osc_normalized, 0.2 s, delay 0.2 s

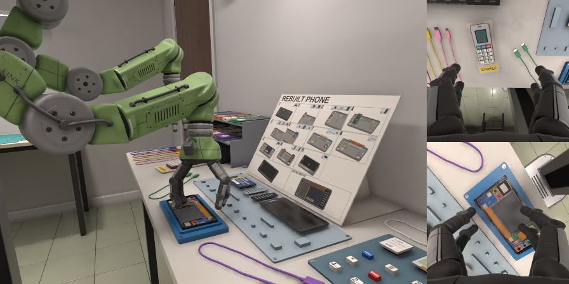R 385 -116 45, -12 -18 -98, -82 57 -1, 78, tips 18 -46 147, 18 48 147, -18 48 147, -18 -47 147. L 432 289 173, 0 0 -100, 0 -100 0, 126, tips 18 74 147, 18 -74 147, -18 -74 147, -18 74 147. Base. Camera 207 -693 303, 34 92 -19, 93 -36 -5

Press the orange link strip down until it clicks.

[-0.010, 0.011, 0.008, -0.004, 0.001, -0.224, -0.24, 0.000, 0.000, 0.000, 0.000, 0.000, 0.000, 0.000, 0.000, 0.000, 0.000, 0.000, 0.000, 0.000, 0.000, 0.000, 0.000, 0.000, 0.000, -1.00, 0.000, 0.000, 0.000, 0.000, 0.000, 0.000, 0.000, 0.000, 0.000, 0.000, 0.000, 0.000, 0.000, 0.000, 0.000]
